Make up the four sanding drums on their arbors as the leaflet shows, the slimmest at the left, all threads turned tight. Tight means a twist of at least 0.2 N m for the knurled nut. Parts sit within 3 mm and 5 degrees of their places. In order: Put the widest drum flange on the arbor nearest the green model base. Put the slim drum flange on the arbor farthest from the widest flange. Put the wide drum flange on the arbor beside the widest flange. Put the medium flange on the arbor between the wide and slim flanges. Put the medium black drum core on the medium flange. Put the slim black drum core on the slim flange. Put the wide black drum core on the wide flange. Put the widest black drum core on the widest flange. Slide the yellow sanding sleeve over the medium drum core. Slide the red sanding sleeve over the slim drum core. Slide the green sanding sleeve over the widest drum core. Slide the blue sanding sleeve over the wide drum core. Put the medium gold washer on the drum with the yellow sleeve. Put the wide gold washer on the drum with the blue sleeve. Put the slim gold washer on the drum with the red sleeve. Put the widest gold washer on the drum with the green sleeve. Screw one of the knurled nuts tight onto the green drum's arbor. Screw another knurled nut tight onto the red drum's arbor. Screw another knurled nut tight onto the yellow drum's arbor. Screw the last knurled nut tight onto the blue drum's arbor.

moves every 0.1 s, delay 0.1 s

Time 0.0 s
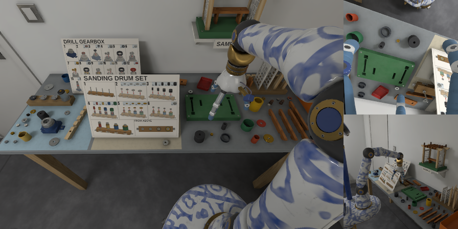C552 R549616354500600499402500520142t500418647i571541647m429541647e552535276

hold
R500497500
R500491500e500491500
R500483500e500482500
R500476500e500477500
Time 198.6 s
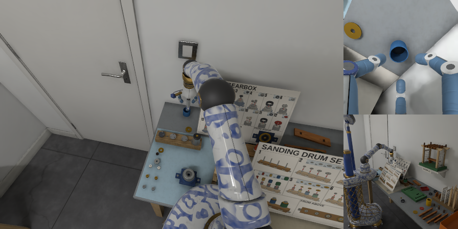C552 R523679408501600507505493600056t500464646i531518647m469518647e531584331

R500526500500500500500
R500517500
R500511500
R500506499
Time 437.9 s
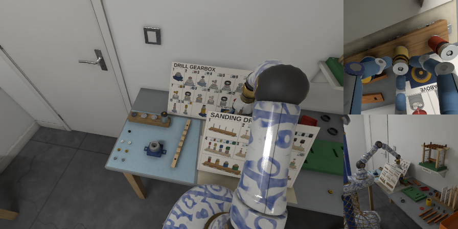C552 R584670378500600500435500576035t500475646i522513646m478513646e560561316

R500500500500439499500
R500500500500453500500
R500500499500477500500
hold
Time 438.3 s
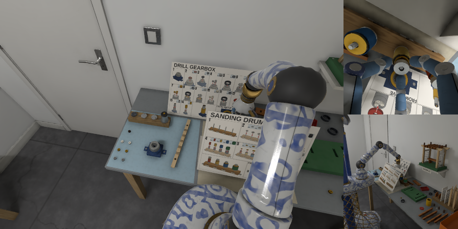C552 R584670378500600500402500520035t500475646i522513646m478513646e565561314

hold
hold
Rt500504500i496498500m504498500
hold
Rt500504500m504498500
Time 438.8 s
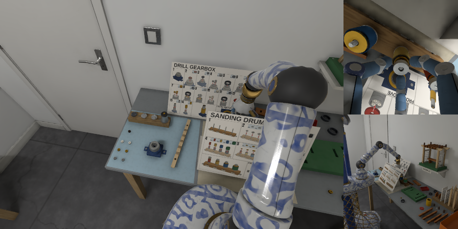C552 R584670378500600500402500520031t500477646i521512646m480512646e565561314

Rt500504500i496498500m504498500
Rt500504500i496498500m504498500
Rt500504500i496498500m504497500
Rt500504498i494497497m506496497
Rt500512493i484490490m516490490
Rt500520489i474485483m526485482
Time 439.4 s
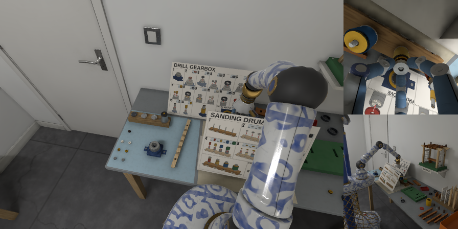C552 R584670378500600500402500520023t500481646i517510647m484510647e565561314

Rt500522488i473484481m527484481
R500499500500512500500
R500499500500534501500m526485482
R500499500500550501500e484501505
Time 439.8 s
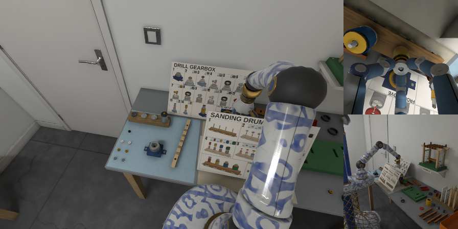C552 R584671378500600500406500533020t500482646i517509646m485509646e564561314

R500499500500555500500
R499499500500556500500
R499499500500556500500
R499499500500556500500
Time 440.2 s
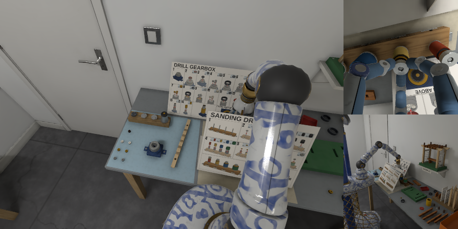C552 R584671378500600500458500591020t500482646i517509646m485509646e557562317

R499499500501556500500
R499499500501556500500
R499499500500556500500
R499499500500557500500
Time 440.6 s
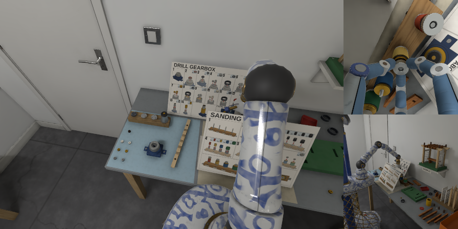C552 R584671378500600500538500593020t500482646i516509646m485509646e551563319

R499499501501556500500e482506506
R499499501501555500500
R499499501501556500500
R499499501501556500500
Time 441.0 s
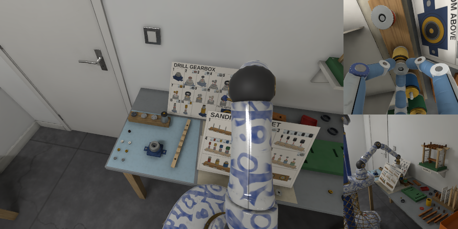C552 R584671378500600500593500536020t500482645i516509646m485509646e544566321

R499499501500557500500
R499499501500556500500
R499499501501556500500
R499499501501556500500e484511506
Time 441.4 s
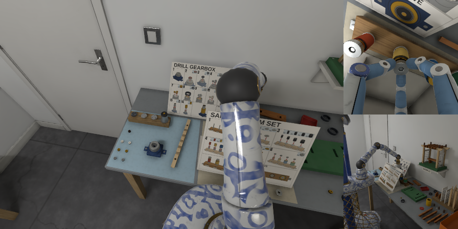C552 R584671378500600500590500456020t500482645i516510646m485509646e538569323

R500499501500556500500
R500499500500547500500
R500499499500529500500t500520489m524481482
R501499499500517500500i471488482m522479482
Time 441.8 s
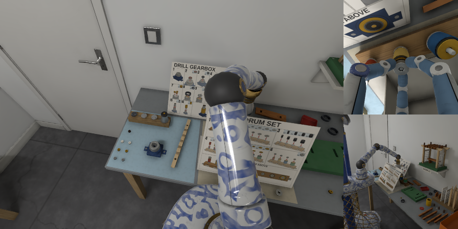C552 R584671378500600500538500408020t500482645i519506646m488513646e533573325

R501499499500512500500t500518491i472492484m518480485
R500499499500512499500t500520489i469491481m520478482
R500499499500512499500m520477482
R500499499500512500500i469491481
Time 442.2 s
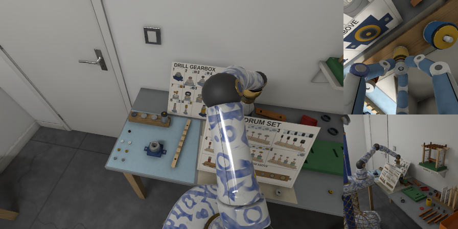C552 R584671377500600500520500402020t500482646i518506646m488512645e532573325

R500499499500512500500i469492481
R500499499500512500500
R500499499500512500500i469493481m520477482
R500499499500512500500
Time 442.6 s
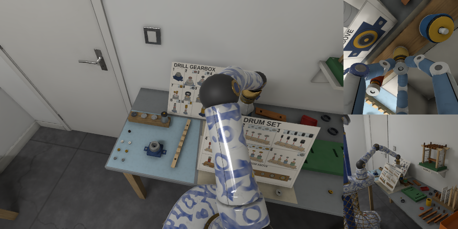C552 R584671377500600500504500400020t500482646i518506646m488511645e531574325

R500499499500513500500t501521488i468494481m519476482
R500499499500513500500
R500499499500513500500
R500499499500512500500t501521488i468495481m518475481
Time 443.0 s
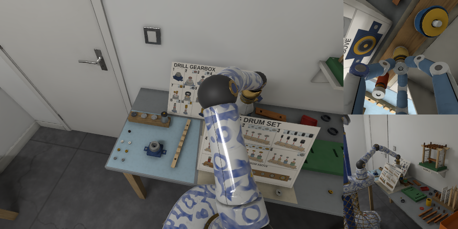C552 R584671378500600501486501401020t500482646i518506646m487511646e530575326

R500499499500512500500
R499499499500513500500
R499499498500513500500t501521489i467496481m521479482e495505502
R499499498499513500500
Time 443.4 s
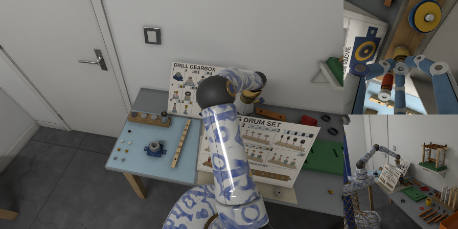C552 R584671378500600501469501405020t500482645i518506646m485507645e529576326

R499499498499513500500
R499499498500511500500
hold
Rt501521489i466497481m521481483
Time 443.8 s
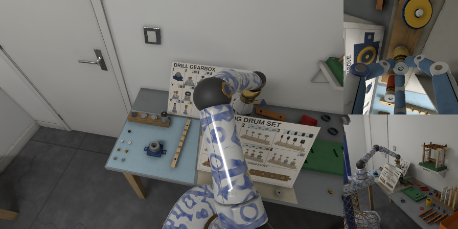C552 R584671378500600500456501410020t500482646i519506646m485507645e528578326

hold
Rt501521488i465498480
Rt501511495i481498492m512490493
Rt500500501i500499500m500499500
Rt500499500i501500500m499500500
Rt500499500i500502500m498500500
Rt500499499i500503500m498501500
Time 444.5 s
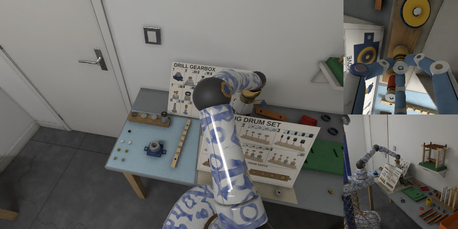C552 R583670378500600500455501411025t500479647i521505646m484508646e528577326

Rt500499499i501503500m497501500
Rt500496499i503505500m495504500
Rt500495500i502505500m495504501
hold
